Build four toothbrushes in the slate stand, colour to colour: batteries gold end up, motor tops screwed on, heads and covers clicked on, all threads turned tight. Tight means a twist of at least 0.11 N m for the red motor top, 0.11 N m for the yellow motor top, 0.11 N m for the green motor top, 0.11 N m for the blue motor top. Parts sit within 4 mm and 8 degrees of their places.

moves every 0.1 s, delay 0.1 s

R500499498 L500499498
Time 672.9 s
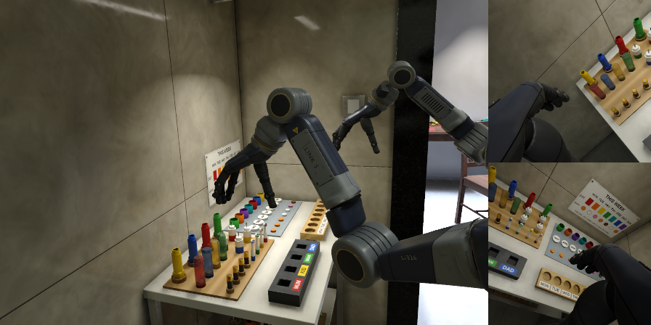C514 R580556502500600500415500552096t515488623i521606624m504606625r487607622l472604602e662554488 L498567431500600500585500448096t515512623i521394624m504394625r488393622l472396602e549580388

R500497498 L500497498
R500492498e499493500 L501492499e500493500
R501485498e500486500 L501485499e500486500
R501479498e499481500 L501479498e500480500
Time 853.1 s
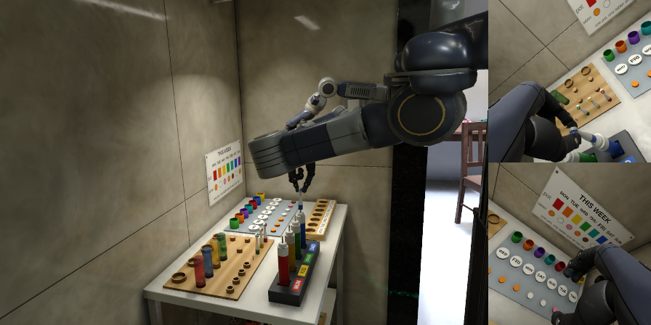C514 R546563570500600500407500537050t515515624i523579625m507579625r490540566l479539560e648523554 L538583499496600503594504465000t515464624i516445626m507455563r490457556l478458551e513541430

L500504497500515500500e490497486
L500504497500513500500
L500504498499502500500
L501504499499492500500
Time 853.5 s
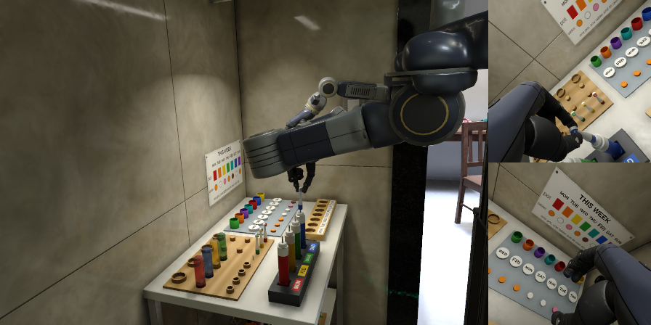C514 R546563570500600500407500537050t515515624i523579625m507579625r490540566l479539560e648523554 L537583499496600503586505450000t516464624i516445626m507455563r490457556l478458551e510540425

L502504499500492499500
hold
L500501498500499500500
hold
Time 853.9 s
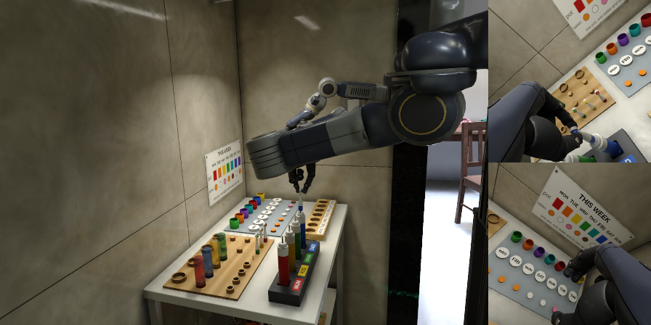C514 R546564570500600500407500537050t515515624i523579625m507579625r490540566l479539560e648523554 L538584499497600503590504457000t516464624i516445626m507455563r490457556l478458551e512541427

Lt501489497i502512496
Lt500496499i500504499
L501500499500501500500t500501500i500499500
Lt500502500i500498500
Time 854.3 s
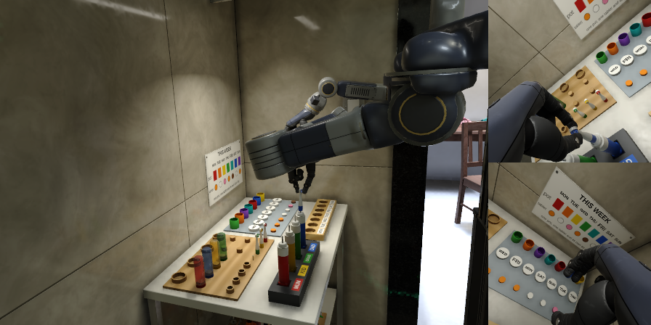C514 R546563570500600500407500537050t515515624i523579625m507579625r490540566l479539560e648523554 L538584499496600503590504456000t516465625i516444626m507455563r490457556l478458551e512541427

L501500499500499500500t501503500i500497500
L505501501499499499500t500504500i499496500
L510503505498500498500t500511499i499488499m500502503r500502504l500502504
L513503506498500498500t499508499m500502505l500501503
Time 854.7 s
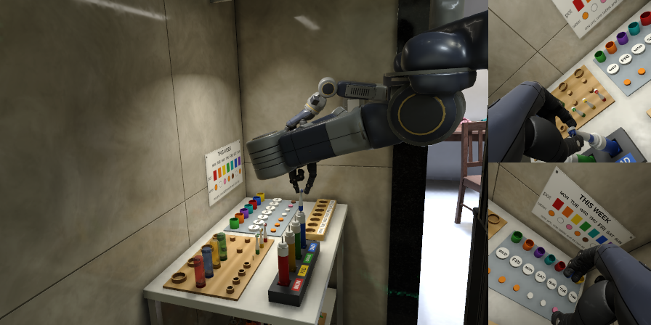C514 R546563570500600500407500537050t515515624i523579625m507579625r490540566l479539560e648523554 L539584500498600502590503457006t516469625i516440626m507455563r490457556l478458551e512541428

L512504505499500498500t499505500m500501508r500502507l501502505
L507510502r500501504l501501502
L502516500m500500504r500500504l500500502e502504500
L500517498m500500502r500500502l500500502
